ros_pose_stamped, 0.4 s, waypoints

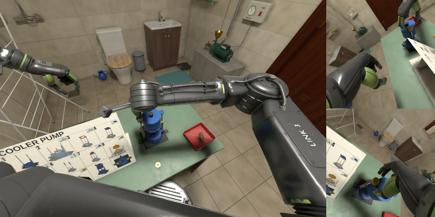R 362 178 261, -1 -1 -100, 81 59 -1, 47, tips 15 16 125, 24 78 126, 6 78 125, -10 40 66, -21 39 59. L 385 481 337, 0 0 -100, -72 70 -1, 17, tips 15 -24 124, 15 -70 125, 7 -43 74, -10 -41 67, -21 -39 60. Base. Head 11 50. Camera 98 19 657, 63 12 -77, 19 -98 0
right_pose: {position: {x: 0.3624, y: 0.1782, z: 0.2606}, orientation: {x: -0.455, y: -0.890, z: 0.004, w: 0.002}}
right_gripper: {position: 0.0474}
right_thumb: {thumb_x: 0.0154, thumb_y: 0.0157, thumb_z: 0.1246}
right_index: {index_x: 0.0238, index_y: 0.0784, index_z: 0.1256}
right_middle: {middle_x: 0.0063, middle_y: 0.0779, middle_z: 0.1251}
right_ring: {ring_x: -0.0101, ring_y: 0.0405, ring_z: 0.0664}
right_little: {little_x: -0.0211, little_y: 0.0390, little_z: 0.0595}
left_pose: {position: {x: 0.3847, y: 0.4808, z: 0.3373}, orientation: {x: -0.390, y: 0.921, z: -0.002, w: 0.001}}
left_gripper: {position: 0.0174}
left_thumb: {thumb_x: 0.0148, thumb_y: -0.0242, thumb_z: 0.1243}
left_index: {index_x: 0.0152, index_y: -0.0698, index_z: 0.1251}
left_middle: {middle_x: 0.0067, middle_y: -0.0432, middle_z: 0.0742}
left_ring: {ring_x: -0.0097, ring_y: -0.0408, ring_z: 0.0665}
left_little: {little_x: -0.0210, little_y: -0.0391, little_z: 0.0598}
base: {forward: 0.0000, left: 0.0000, turn_left: 0.000}
head: {pan: 0.196, tilt: 0.873}

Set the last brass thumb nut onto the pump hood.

right_pose: {position: {x: 0.3120, y: 0.1384, z: 0.2643}, orientation: {x: -0.455, y: -0.890, z: 0.004, w: 0.002}}
right_gripper: {position: 0.0481}
right_thumb: {thumb_x: 0.0155, thumb_y: 0.0151, thumb_z: 0.1246}
right_index: {index_x: 0.0238, index_y: 0.0786, index_z: 0.1255}
right_middle: {middle_x: 0.0063, middle_y: 0.0780, middle_z: 0.1250}
right_ring: {ring_x: -0.0101, ring_y: 0.0407, ring_z: 0.0661}
right_little: {little_x: -0.0208, little_y: 0.0389, little_z: 0.0595}
left_pose: {position: {x: 0.3844, y: 0.4814, z: 0.3371}, orientation: {x: -0.390, y: 0.921, z: -0.003, w: 0.001}}
left_gripper: {position: 0.0172}
left_thumb: {thumb_x: 0.0146, thumb_y: -0.0237, thumb_z: 0.1242}
left_index: {index_x: 0.0148, index_y: -0.0700, index_z: 0.1248}
left_middle: {middle_x: 0.0066, middle_y: -0.0433, middle_z: 0.0744}
left_little: {little_x: -0.0216, little_y: -0.0392, little_z: 0.0594}
base: {forward: 0.0000, left: -0.0001, turn_left: 0.000}
head: {pan: 0.194, tilt: 0.873}
